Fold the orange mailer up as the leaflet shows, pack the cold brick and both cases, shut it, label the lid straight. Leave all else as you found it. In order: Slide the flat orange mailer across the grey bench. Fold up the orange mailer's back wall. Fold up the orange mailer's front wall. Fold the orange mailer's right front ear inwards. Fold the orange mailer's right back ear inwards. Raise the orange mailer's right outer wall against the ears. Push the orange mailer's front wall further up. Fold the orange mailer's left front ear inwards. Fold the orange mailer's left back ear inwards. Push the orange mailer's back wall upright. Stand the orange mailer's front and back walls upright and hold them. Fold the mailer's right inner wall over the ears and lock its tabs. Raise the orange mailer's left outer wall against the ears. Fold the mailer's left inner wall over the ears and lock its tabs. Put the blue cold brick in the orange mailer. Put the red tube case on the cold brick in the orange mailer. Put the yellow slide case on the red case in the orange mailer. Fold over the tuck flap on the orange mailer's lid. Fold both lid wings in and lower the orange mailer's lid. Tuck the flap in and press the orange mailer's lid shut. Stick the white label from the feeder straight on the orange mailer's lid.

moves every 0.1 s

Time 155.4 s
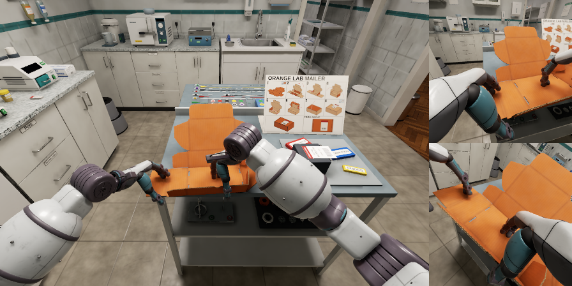C538 R507642373501598478469521593102t521496653i530619655m506618653e599622294 L451645371553585506506503400102t522503653i530380655m506381655e366626245 E500538

Rm500502502
Rm500503502
hold
Rm499504502 L500506502t500499500m498500500
R501509500496500500500m499505502 L500497502t500496500i500504500m499504500
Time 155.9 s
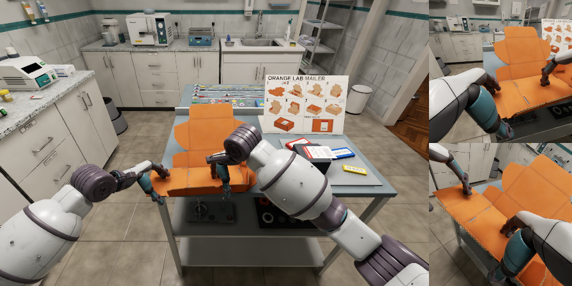C538 R507642373501598479469520593100t521497653i530619655m506617654e600622294 L451645371553585505506503400102t522503654i530381655m506381654e366626245 E500538

Rt500501501 L500489501497500498500t500493500i500507500m500508500
Rm499506502 L499488501498499494500t500490500i500510500m500511500
Rm499508502 L500494500499499492500t500490500i500510500m501512500
L504501499499499491500t500490500i500510500m500511500
Rm500509501 L509503500500499492500t500490500i500510500m500511500
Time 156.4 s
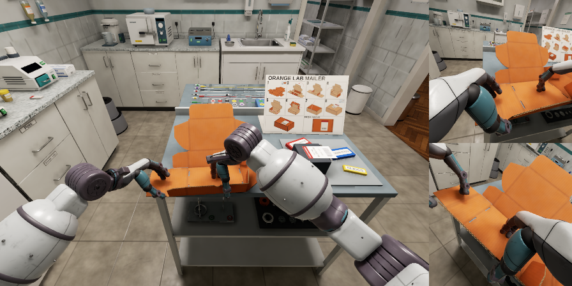C538 R507642373501598479469520593100t521498654i530619655m505617655e600622293 L452641370562578505507500400071t522488654i529396655m506398655e366627244 E500538

Rm500509501 L515505502t500491500i500511500m500511500
L519505504t500491500i500511500m500511500
Rm500510501 L516502509t500491500i500511500m500511500
Rt500500499 L509499514t500496500i500511500m500511500
Rm499511500 L504497519t500505500i500510500m500505500
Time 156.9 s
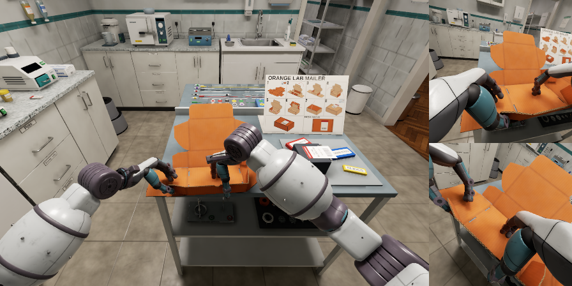C538 R507642373501598479469520593099t521498654i530619655m506617655e600622293 L459641374564577505507500400044t521479654i529414655m506415655e372630247 E500538

Rt500499499 L504497522m500505500
Rt500499500m499512500 L508496523t501496499i500502499m500501499
Rm500512500 L512495522t501483498i500506498m500504499
Rm500513500 L516495519t502472495i500512496m500506497
L520496515t503469493i500516495m500508497
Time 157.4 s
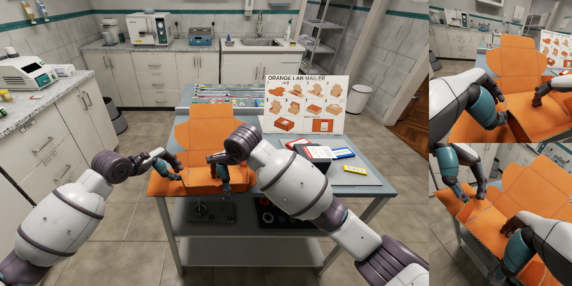C538 R507642373501598479469520593101t521497653i530619655m506617654e600622293 L465638384564577505507500400018t521463651i529427652m506422652e378631258 E500538

Rm500513500 L522497509t503475493i500515495m500510497
Rm500514500 L523498504t502485496
L522500499t501495499i500503500m500503500
L521501496500500499500t498516507i500486505m500491504
Rm500515500 L519502493t498519507
